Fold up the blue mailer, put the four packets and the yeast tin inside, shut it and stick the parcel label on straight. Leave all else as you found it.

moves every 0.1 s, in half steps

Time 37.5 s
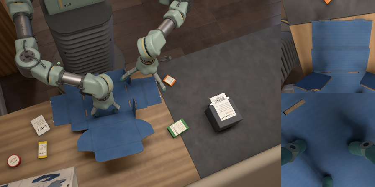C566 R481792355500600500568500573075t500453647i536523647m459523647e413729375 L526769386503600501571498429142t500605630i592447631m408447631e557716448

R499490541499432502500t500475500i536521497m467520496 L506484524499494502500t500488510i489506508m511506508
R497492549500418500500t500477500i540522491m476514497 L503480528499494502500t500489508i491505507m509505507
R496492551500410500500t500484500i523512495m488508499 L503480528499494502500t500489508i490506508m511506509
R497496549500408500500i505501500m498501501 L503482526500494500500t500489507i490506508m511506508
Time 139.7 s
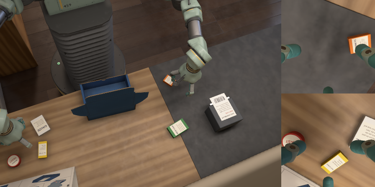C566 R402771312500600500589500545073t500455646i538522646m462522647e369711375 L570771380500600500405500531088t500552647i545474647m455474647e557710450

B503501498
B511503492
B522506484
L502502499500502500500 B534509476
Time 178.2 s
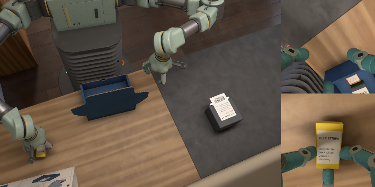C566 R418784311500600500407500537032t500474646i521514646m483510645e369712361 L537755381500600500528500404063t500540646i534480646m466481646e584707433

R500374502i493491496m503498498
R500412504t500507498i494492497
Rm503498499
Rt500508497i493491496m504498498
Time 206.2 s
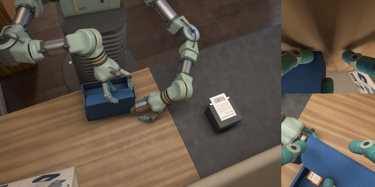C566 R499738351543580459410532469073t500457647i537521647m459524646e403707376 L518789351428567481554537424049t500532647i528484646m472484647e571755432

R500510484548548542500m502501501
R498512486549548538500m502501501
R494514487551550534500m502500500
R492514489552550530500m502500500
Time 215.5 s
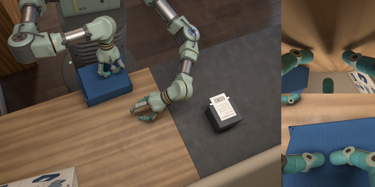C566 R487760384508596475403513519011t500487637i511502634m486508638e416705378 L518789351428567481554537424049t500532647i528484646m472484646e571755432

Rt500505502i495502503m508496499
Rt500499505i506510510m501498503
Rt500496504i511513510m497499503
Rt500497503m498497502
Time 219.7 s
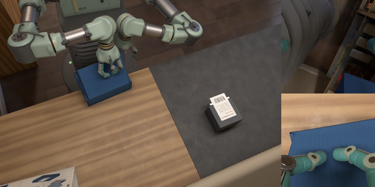C566 R487760385508597475403513519015t500489644i516507644m484509645e416705378 L496786428486599510595516473124t500570646i560465647m439465647e571743429

R495492505i496501499m504499499 L503498492498502500500
R498494500t500502500 L504498488496502499500
R501496492i497501500 L509498483494506501500
R503498482498502500500m505498498 L517500470490510502500
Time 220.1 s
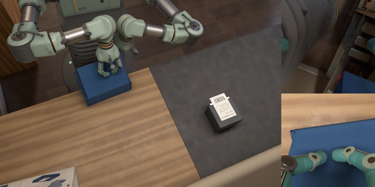C566 R487759385508597475403513519015t500489645i515507644m483510646e416704378 L497786426487599509595515471123t500570646i560465647m441464647e572743430

R506500473496502499500t500503499i496500499m506497497 L527502458485514504500m497501500
R509502465492504497500i495499499m508496497 L535506443479520505500
R513504457488504496500t500504498i495498498m509495496 L541506431477522505500m496501499
R513508455486504496500 L544508424473526506500m495502499
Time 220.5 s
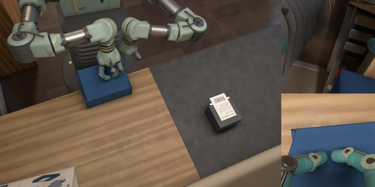C566 R488760380509596472403515520013t500490645i513506644m483510646e416705378 L501787419485599501591515461123t500570646i560465647m442464647e576741434

R513510453483504495500 L544508422473528506500
R513512455481504495500i498500499m510495495 L545506420473528506500m494502499
R513514457477504494500i499501500 L542506422475526504500
R509516465473504492500t500505498i496499499m510495496 L540504427481522503500m494504499
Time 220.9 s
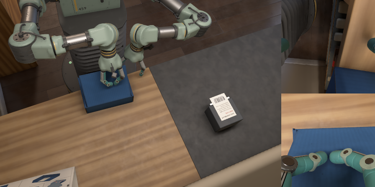C566 R490761373510593465404518521011t500490645i511505643m483509646e416705378 L507788408482598492584512448124t500570646i560465647m441463647e581741441

R508520473471502491500 L532500436490516502500m494504499
R504524484469502491500 L526498451496510501500m494504499
R503526494469500491500 L516496464498506502500m494504499
R499526504467500491500 L509496479
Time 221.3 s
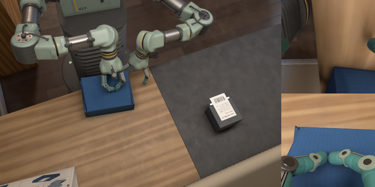C566 R492764368513585449406526519010t500490645i508504642m482509646e417706378 L512789398479597488579509439124t500570646i560465647m440464647e583741443

R496526512467500491500 Lm494504499
R496526516469500491500e525494506
R494524515473500494500e527488508 L498496500500498500500
R494518511481500495500
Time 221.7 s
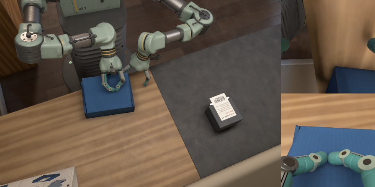C566 R492767368516576437407533515010t500490645i508504642m482509646e421705378 L513789397479597488578509438124t500570646i560465647m439466647e583740443

Lm495502499
hold
Lm496501499
Lm497501499
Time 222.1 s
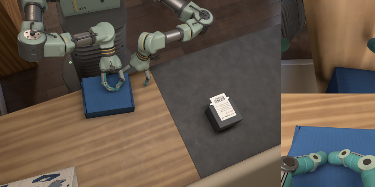C566 R492769369518571432408536513010t500490645i508504642m482509646e422704379 L513789397479597488578509438125t500570646i560465647m438466646e583740443

hold
Rm498501499
R497500504 Lm497501499
Rm498502499
Rm498502499 Lm498501499
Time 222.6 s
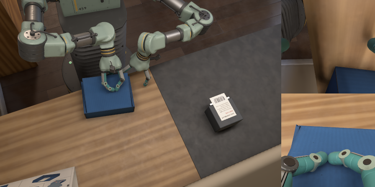C566 R492769369518571432407535513013t500491645i508504642m478512646e422704379 L513789397479597488578509438124t500570646i560465647m438466646e583740443

Rm497502499 L496496501m498500499
Rm497502499
Rm496502500
Lm497500500
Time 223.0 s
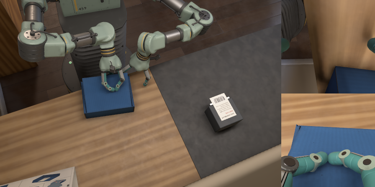C566 R492769369518571432407535513018t500491644i508504642m471515647e422704379 L513788397479597488578509438124t500570646i560465647m439465646e583740442

hold
Lm498500500
Lm498500500
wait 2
R495496505504500503500
R495494509510500504500e495490503 Lm499500500
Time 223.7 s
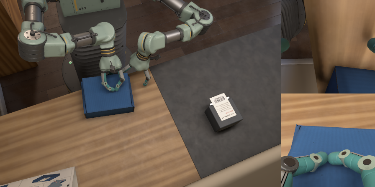C566 R492769369517572433407535513019t500491644i508504642m470516647e422704379 L513788397479597488578509439125t500570646i560465647m438465646e583740443

R494492515519502505500e493482505
R495490521527502506500m495503500 Lm499501500
R494490527533504507500m495503501
R493490529535504507500m495504501
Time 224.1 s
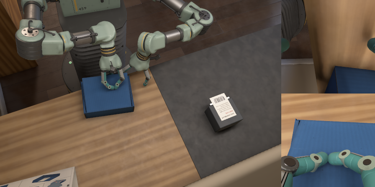C566 R491768372515579441406531518022t500492644i508504642m465519647e421702380 L513788397479597488578509439124t500570646i560465647m439464647e583740443

R491492531539504510500m496503500 Lm499502500
R491492529541504510500m498502499
R494492527543504509500m498501499
R494494525545504509500
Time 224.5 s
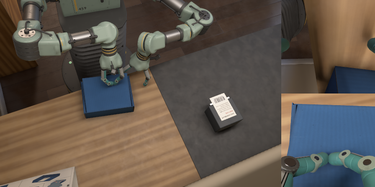C566 R490768376509590457406521525025t500493644i507505642m460522647e420703379 L513788397479597488578509439124t500570646i560465647m439465647e583740443

R495500521547504509500m498501499
R495506517549506510500
R496514512549504510500
R499512508538504506500 Lm500502500
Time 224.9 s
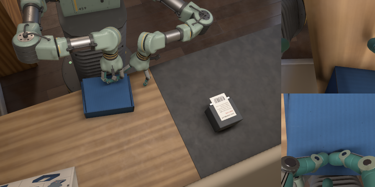C566 R490769380504598480406510532026t500493643i507505642m458523647e419706378 L513788397479597488578509438124t500570646i560465647m439465647e583740443

R497508504524500504500
hold
hold
hold
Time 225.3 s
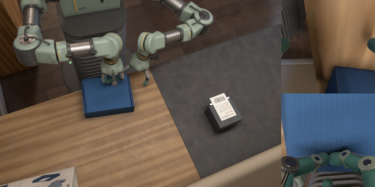C566 R490770380502600491406505533026t500493643i507505642m458523646e419708377 L513788397479597488578509438124t500570646i560465647m439465646e583740443

hold
R498502502506500501500 L498498502500500500500
R498506502512500502500
R498508502
Lm500502501
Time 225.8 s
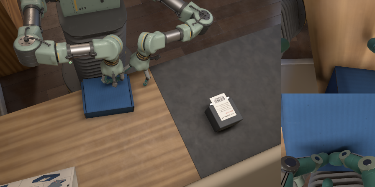C566 R490771380501600495406503533026t500493643i507505642m458523646e419710377 L513788397479597488578509438124t500570646i560465647m439465646e583740443

R498502502504500501500
hold
hold
hold
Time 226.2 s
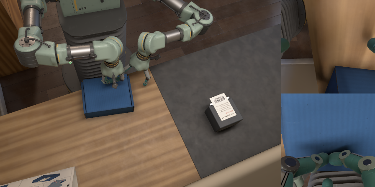C566 R490771381501600496406502533026t500493643i507505642m458523646e419710377 L513788397479597488578509438124t500570646i560465647m439465647e583740443

R498508502510500502500 L504486511t500495500i497502500m502502500
R497518504518500503500 L513472522t500488501i490506500m509505500
R497526504524500504500 L539446536t500488500
R497526504523500506500 L565430540498500498500i490506500m509504499
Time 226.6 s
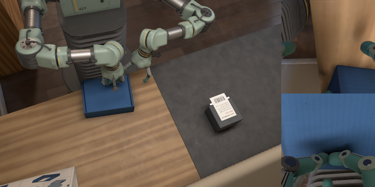C566 R490774381500600504406498533026t500494643i507505642m458523646e419712376 L516785400479597488578509438104t500559647i552470647m447470647e585739445

R497524504517500505500 L594434523492504489500t500496500i490506500m509505500
R497520504514500504500 L613450501483510479500t500497500i490506500m510505500
L624468483476516470500t500495500i490506500m510506500
R498506502 L630478471471518463500t500493500i490506500m510506500
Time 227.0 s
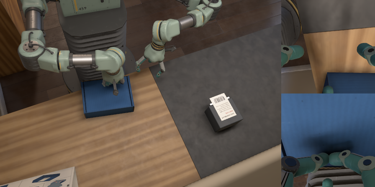C566 R489777381497599512406494533026t500494643i507505642m458523646e420715376 L532777400487597481576497435084t500554647i540477647m458476647e591732456

R498490500 L633480466470518461500t500492500i490506500m510506500
R496472499500502500500 L635482466470518461500t500492500i489506500m510506500
R485442494498512500500 L635482466470518461500t500489500i489506500m511506500
R472420488496526499500 L635482466470518461500t500488500i490506500m511506500
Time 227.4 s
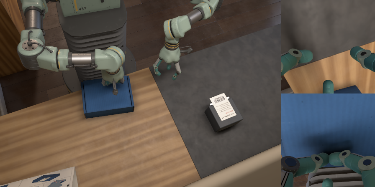C566 R489774381498599512406494533026t500494643i507505642m458523646e420714376 L550775395501595468568476430061t500545647i530483647m468482647e595729466

R450424480492544501500m500501500 L635482466468518461500t500488500i495503500m510505500
R433442475490558500500 L633482466468518461500t500488500i496502500m505503500
R421462472490568502500 L633484466468518461500t500498499i497502499m502502499
R418472469490572502500 L635484466468518461500t500496499i492505498m507504498
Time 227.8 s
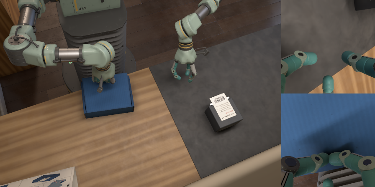C566 R480764377500600507420496560026t500494643i507505642m458524646e411708376 L574773388517585450552450431041t500532646i523487647m477487647e598729477

R420478469490572502500 L635482466468516461500t500497500i499500500m501501500
R424480470490570502500 L635484466469516463500t500495500i497502499m504502499
R431482475490562502500 L629490467471516465500t500499501i503498501m498499501
R441484479491554503500 L618502470473514467500t500499500i501500500m501500500
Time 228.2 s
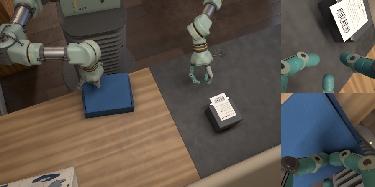C566 R469761372501600502446499584026t500494643i507505642m458524646e400707376 L594771383527572436535431436035t500529647i521488646m479488646e599732486

R458488485494536501500 L589524471480512475500t500498501i503499501m498499501e503514523
L558544477486508484500t500497500
L531542485491504491500t500498500
hold
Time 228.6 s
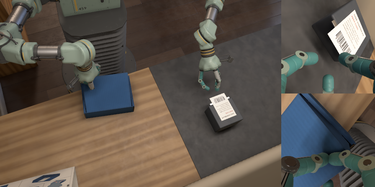C566 R465760371500600500456500590027t500494643i507505642m457525646e395706377 L604776379530565430526424440035t500526647i523488647m478487647e600734489

R496498501500502500500
hold
Rm502498501
Rm502497501
Rm503497501
Rm503497500
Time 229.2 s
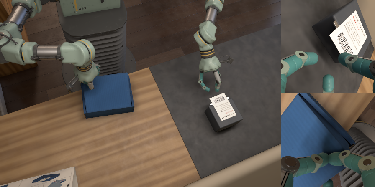C566 R465760371500600500457500590027t500494643i507505642m458524647e395706377 L604777379530564429525423441035t500526647i523488647m478487647e600735489

R496500499 L496496501
Rm501498499
Rm500499499
Rm499500499 L496496499
hold
Rm501499499
Rm502498499
Rm503497500
R498490498502504500500m504497500 L487490506498498510500t500508500i507496500m493496500
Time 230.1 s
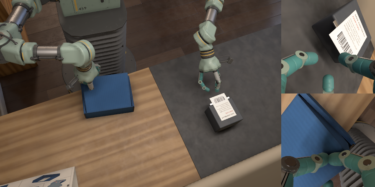C566 R465760370500600500457500590027t500494643i507505642m457525646e395706377 L604777378530564429525423441035t500526647i523488647m478487647e600735489

R501476492504512503500m503498501 L467480515498496528500t500516500i514491500m485492500
R507470481508524503500m502498501 L445466526494492550500t500523500i520488500m479488500
R513472470511538506500 L424456535492490568500t500526500i523486500m476486500
R516482462515550506500m501497501 L409452541492488580500t500527500i524486500m476486500
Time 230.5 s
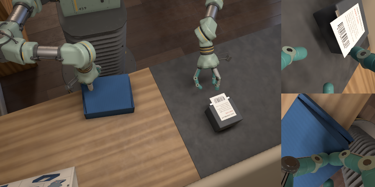C566 R466757368499600503465497594026t500493643i507505642m459525647e397704377 L598774381520567429541428444080t500549647i541476647m459476647e600734492

R518492460515556506500m500497501 L400454545494486588500t500521499i520489499m481489499
R516502464513560506500m499496500 L396458547500486591500i512493499m488493499
R514510472511562508500m498496499 L394462546506486592500
R511518481507562507500m496497499 L391468548510488591500
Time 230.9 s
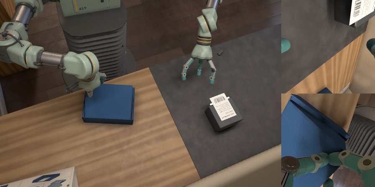C566 R469757363497599511494488599027t500493643i507504642m458524647e403705377 L583768387495569428573453449122t500569646i560466647m440466647e600733499

R508524489503560507500m496498498 L389474548516488592500
R505528495501554506500 L387480547520488590500
R502528498499548506500m499499499 L387486547527490589500
R502522500499538506500m503498500 L387490547529490587500
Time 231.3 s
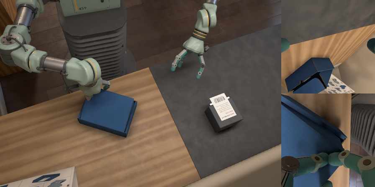C566 R470761361497599514523487596029t500493643i507504642m454525646e405709376 L566765395467567433588496453124t500570646i560465647m439465647e599732503

Rm505498500 L389496548533492588500
Rm505498500 L389498550533492588500
Rm504498501 L387500549535494588500
Rm503497501 L387502549535494586500
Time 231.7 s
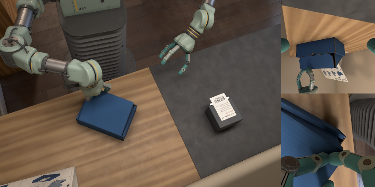C566 R471762361497599514533488594028t500493643i507504642m456527646e406710376 L551765401445558440583537459124t500570646i560465647m439465647e599733505

Rm502495501 L387508547540496583500
Rm502493500 L389514548544498580500
Rm503493500 L390524546551502579500
Rm503493499 L390532544555506575500
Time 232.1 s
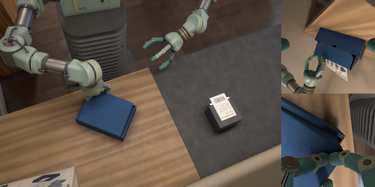C566 R471762361497599514533488594027t500493643i507504642m457525647e406710376 L534766408425541449560575472124t500570646i560465647m439465647e599736505

Rm503495499 L392540544560512572500e500542447
Rm503497499 L391546540561516566500
Rm503499499 L383552535561518562500
Rm503501499 L378550520555518553500
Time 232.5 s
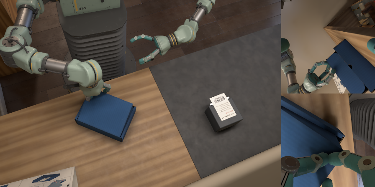C566 R471763361497599514533488594026t500493643i507504642m458523647e406710376 L518772415410524464527596496124t500570646i560465647m439465647e599743497

Rm502502500 L372546503542514541500
Rm500503500 L377536487528510529500
Rm498502501 L386526476
Rm498500501 L413516476507502507500
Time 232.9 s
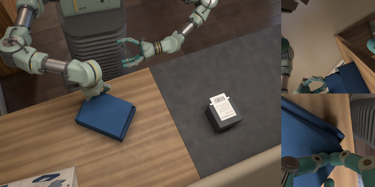C566 R471763361497599514533488594026t500493643i507505642m460525646e405710376 L497779415404509475505598517124t500570646i560465647m439465647e596754483

L444508483
Rm499499500
hold
hold
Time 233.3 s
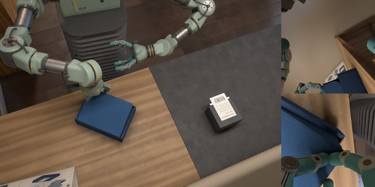C566 R471763361497599514533488594027t500493643i507505642m458525647e406710376 L491780413404509475504598519124t500570646i560465647m439465647e594758477

hold
R498472502t500487503i517509505m517490500 L495494495506498501500
R496446499501500496500t500477503i524513505m511493500e501478506 L493492491512496504500
R488432488502500484500t500464503i533519504m502499500 L489488482517494507500
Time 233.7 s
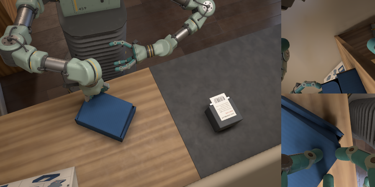C566 R471759361498599514533488594042t500477646i523513646m468519647e406708376 L490780412404508474503598522124t500570646i560465647m439465647e594758477

R477438476505500468500t500466501i531518500m487507499 L487484478521492507500
R464466460510498451500t500472500i522513500m484509500 L484482471523490508500
R455494451512496437500i512507499 L481482467525490508500
R450518444513496429500 L479482462527490510500
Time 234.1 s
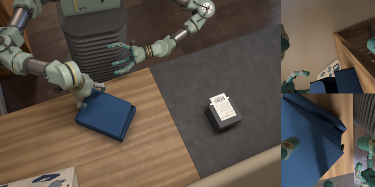C566 R467754356521596519528476593095t500445647i548528647m453527647e396711376 L488777407405508471498594533124t500570646i560465647m439465647e593757473

R448528441514496425500i501501500 L478484458527490510500
R449532439514498425500 L478484456525490510500
R451536440514498425500 L477484452523492508500
R452546442513498427500 L477486450519492507500
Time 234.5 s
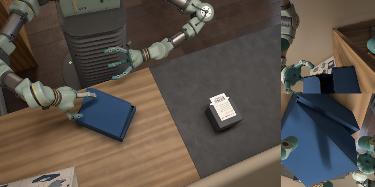C566 R461758347554580526514461591097t500444647i549529647m452528647e380728376 L485775400406507468491589545124t500570646i560465647m439465647e592757467

R456562445511498431500 L475488450517494507500
R468582457508498447500 L475490450515494506500
R482596473505500464500 L477492450514494504500
R497586491 L477492452510496504500
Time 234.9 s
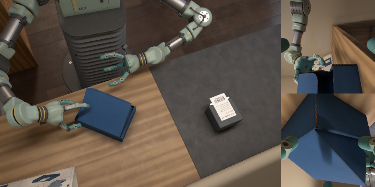C566 R457770340573561530501455589097t500444647i549529647m452528647e373743379 L482774392406507465487585552124t500570646i560465647m439465647e589757460

R508564503 L481494455508496503500
R511538510 L482494461506498503500
R508520513 L485496469506498501500
L491496480504498501500
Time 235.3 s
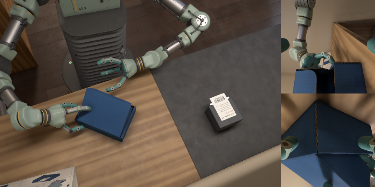C566 R458776341575560530500455589097t500444647i549529647m452528647e373749380 L479774386407507465486583554124t500570646i560465647m439465647e586757454

hold
Rm500500499
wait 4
R501498504m501501500
R503496505 L502498502
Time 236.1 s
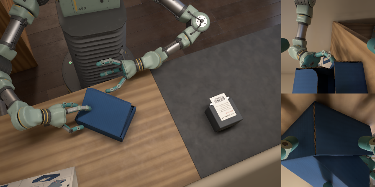C566 R458777341574560530501454589097t500444647i549529647m451528646e373749380 L479774385407507464485582555124t500570646i560465647m439465647e585756452

hold
Rm501501501
hold
hold
Rm501500500 L496494487
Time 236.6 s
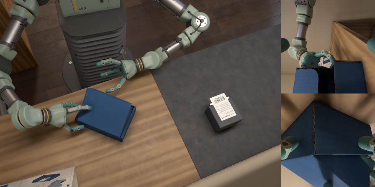C566 R458777341575560530501454589097t500444647i549529647m451529647e373749380 L479774385407507464485582555124t500570646i560465647m439465647e585756453

L490488472500502500500
L486484459
L484482459
L490480476
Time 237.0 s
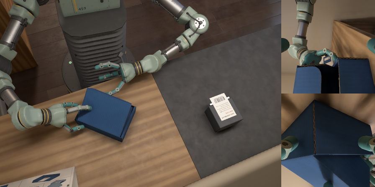C566 R459777341575560530501454589097t500444647i549529647m452529647e373749380 L477772380407507465486582555124t500570646i560465647m439465647e583755448

L498476500
L507470521
Rm500499500 L513464534
Rm501499500 L512454538
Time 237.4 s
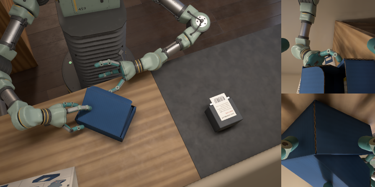C566 R458776341575559530501454589098t500444647i549529647m450528647e373749380 L478768382407507465486582555124t500570646i560465647m439466647e584752448

L513446534
L510438526m501498500
L505432517
Rm503499500 L501430506
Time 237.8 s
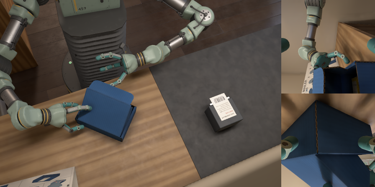C566 R458776341575559530501454589099t500444647i549529647m449529646e373749380 L479761385407507465486582555124t500570646i560465647m439466647e587746451

L498432498
Rm506499501 L493436491
L492442485
Rm508499501 L491450480m501497500
